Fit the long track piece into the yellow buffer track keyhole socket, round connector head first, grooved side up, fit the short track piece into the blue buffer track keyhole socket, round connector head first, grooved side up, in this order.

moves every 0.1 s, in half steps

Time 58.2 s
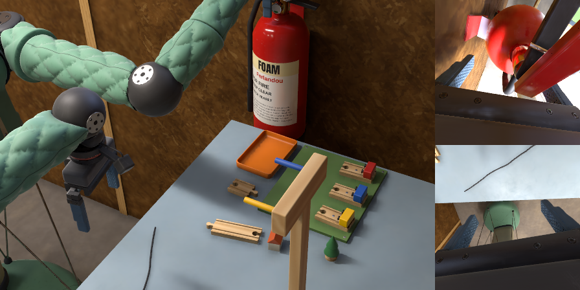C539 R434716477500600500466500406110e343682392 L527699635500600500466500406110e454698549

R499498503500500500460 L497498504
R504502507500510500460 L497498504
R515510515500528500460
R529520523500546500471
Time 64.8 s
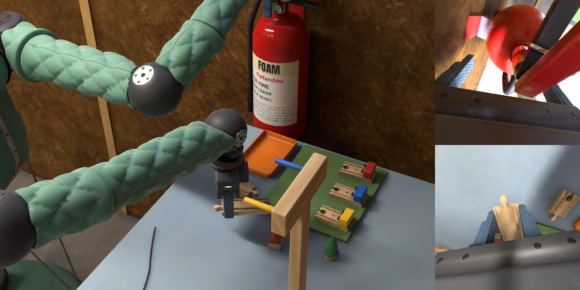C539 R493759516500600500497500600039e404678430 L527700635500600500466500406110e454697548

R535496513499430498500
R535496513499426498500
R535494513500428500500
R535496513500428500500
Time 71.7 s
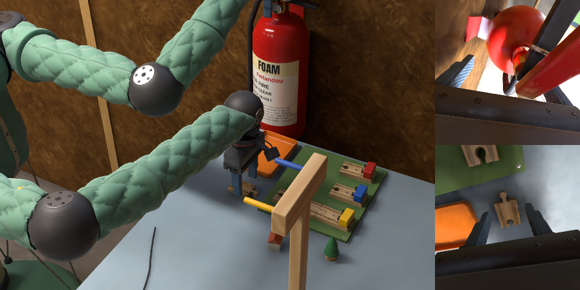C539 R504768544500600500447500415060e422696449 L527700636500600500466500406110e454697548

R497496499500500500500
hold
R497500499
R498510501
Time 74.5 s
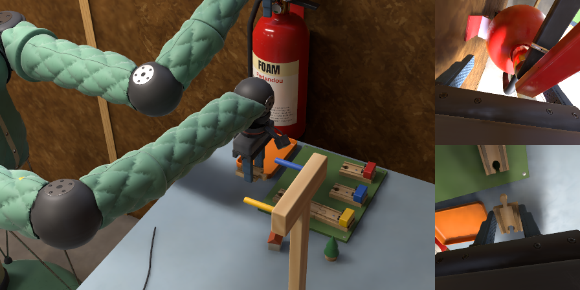C539 R511760544499600500447499415039e424692452 L527699636500600500466500406110e454697548

R591498507
R604500506499498498500
R604502506
R597508505500498496500
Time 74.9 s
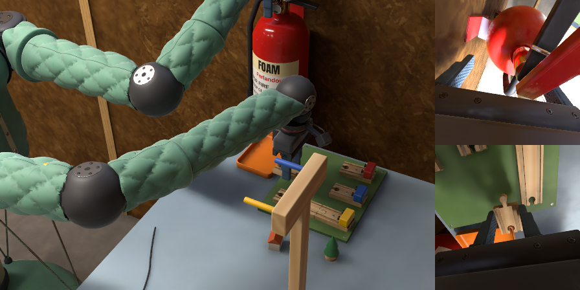C539 R533761546498600500448499415039e432696467 L527700636500600500466500406110e454697548

R583514504500498496500
R561518503
R537516500
R515508498
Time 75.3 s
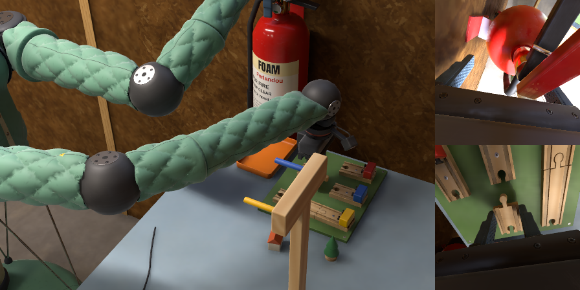C539 R546765546500600500449500414039e437701479 L527700636500600500466500406110e454697548

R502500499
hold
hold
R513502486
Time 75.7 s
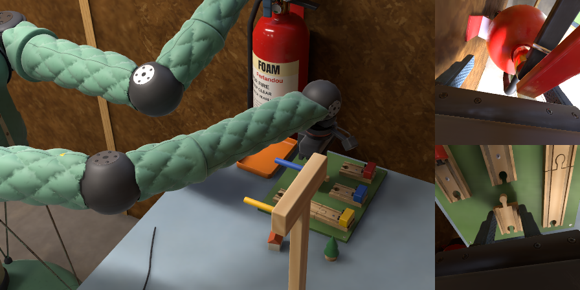C539 R546765546500600500449500414039e437701480 L527700636500600500466500406110e454697548

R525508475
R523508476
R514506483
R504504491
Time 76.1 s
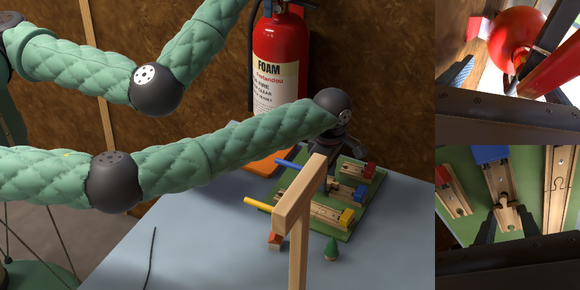C539 R551768542500600500449500414039e438703482 L527700636500600500466500406110e454697548

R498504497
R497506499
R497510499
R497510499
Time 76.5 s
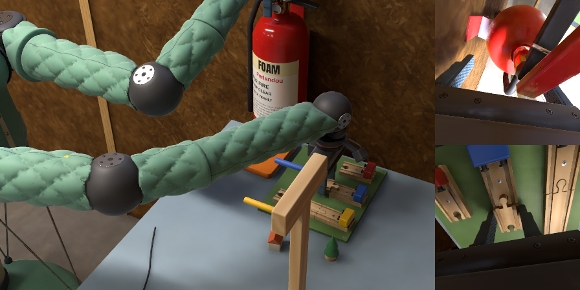C539 R551770542500600500449500414039e438705483 L527700636500600500466500406110e454697548

R497508499
hold
hold
hold
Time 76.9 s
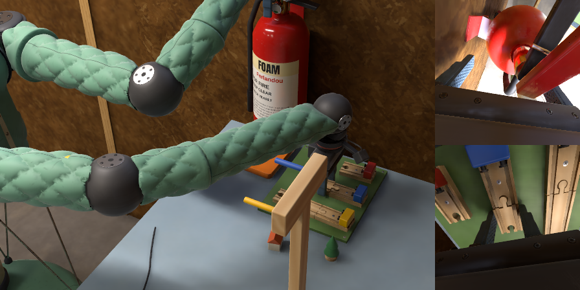C539 R551771542500600500449500414039e438705483 L527700636500600500466500406110e454697548

R496502500502500503500
R496502500504500507500
R496502500504500507500
R496500500504500507500
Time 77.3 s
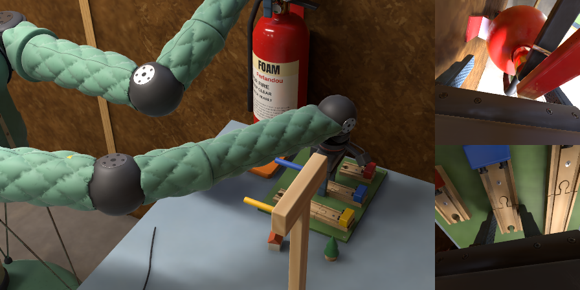C539 R551771542495600503449500414039e439707484 L527700636500600500466500406110e454697548

hold
hold
hold
R495500498500500500522
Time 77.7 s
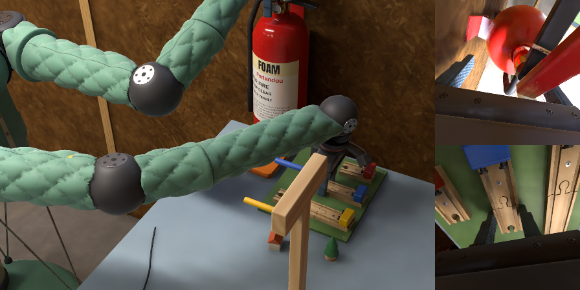C539 R551771542494600503449500414039e439707485 L527700636500600500466500406110e454697548

hold
hold
R497498499
R497486499
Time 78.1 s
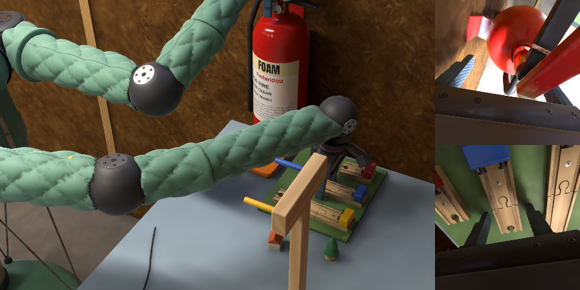C539 R551771542494600503449500414061e439707485 L527700636500600500466500406110e454697548

R497466499
R496438505
R492416511499500498500
R490408519497500495500
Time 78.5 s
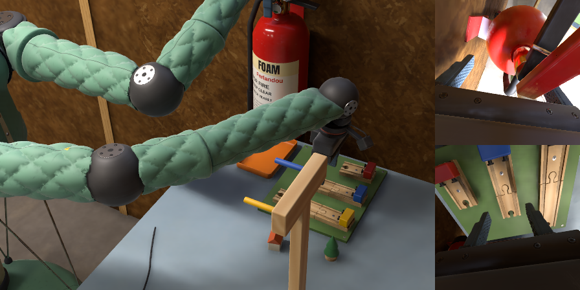C539 R550758543495600502449499414061e439701485 L527700636500600500466500406110e454697548

R488412527496500493500
R488430527496500493500
R490450519497500495500e503480526
R492470511
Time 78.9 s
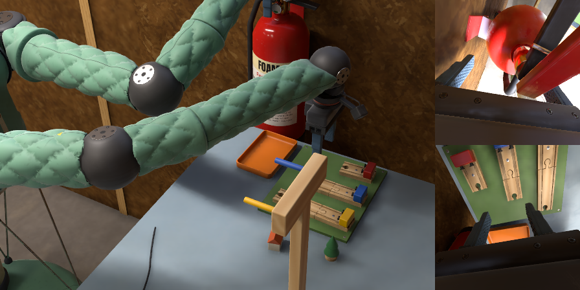C539 R549745548499600500449499414061e438692486 L527700636500600500466500406110e454697548

R494484506
hold
hold
hold
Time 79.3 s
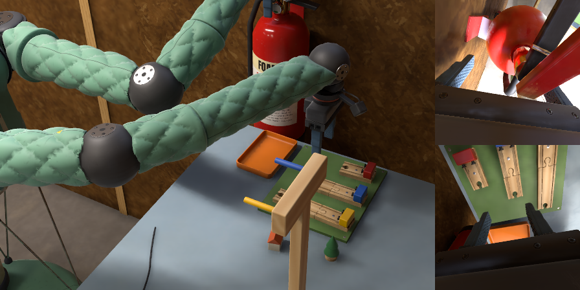C539 R549744549499600500449499414061e438691487 L527700636500600500466500406110e454697548

hold
hold
hold
hold
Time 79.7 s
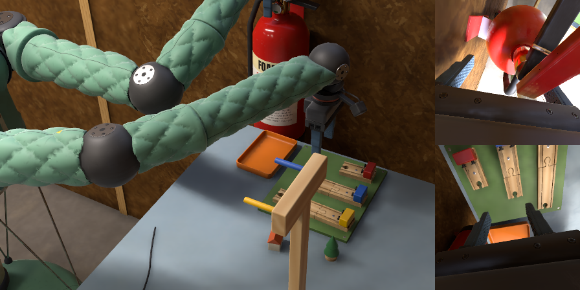C539 R549744549499600500449499414061e438691487 L527700636500600500466500406110e454697548

hold
hold
hold
hold
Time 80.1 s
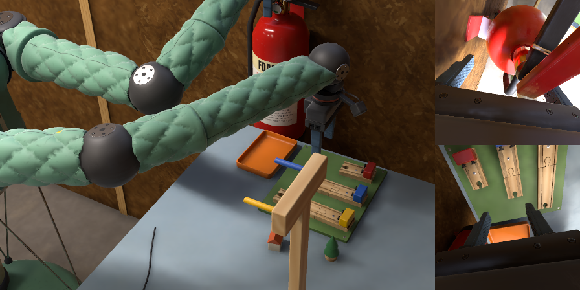C539 R549744549499600500449499414061e438691487 L527700636500600500466500406110e454697548

done
